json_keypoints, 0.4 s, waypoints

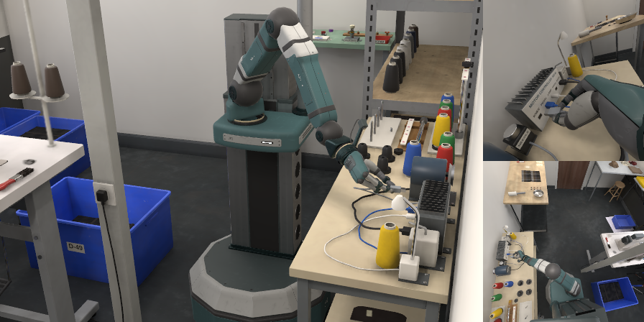R 432 548 858, -7 87 -49, 100 4 -7, 5, tips 14 31 124, 16 58 125, 7 45 63. Base. Camera 1944 744 1612, -84 -35 -41, -36 93 -4
{"arm": {"points": [440.3, 443.8, 916.7, 419.9, 547.7, 858.9, 444.8, 548.6, 857.1], "thumb": [14.4, 31.5, 124.3], "index": [15.7, 58.4, 125.4], "middle": [6.7, 44.5, 63.1]}, "base": [0.0, 0.0, 0.000]}

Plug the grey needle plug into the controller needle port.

{"arm": {"points": [518.0, 446.7, 915.1, 509.8, 551.7, 856.8, 529.7, 550.4, 855.1], "thumb": [14.8, 44.6, 120.3], "index": [18.7, 45.4, 121.4], "middle": [6.6, 44.6, 63.1]}}
